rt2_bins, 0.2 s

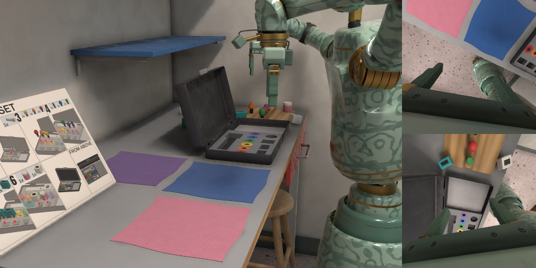R 382 -319 232, 1 4 -100, -97 -23 -2, 87. L 383 376 267, 0 0 -100, 0 -100 0, 110. Base. Camera 438 1433 469, 11 -96 -27, -99 -11 -1

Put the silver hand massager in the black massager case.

0 128 109 123 129 130 101 63 128 128 128 128 128 128 0 128 128 128
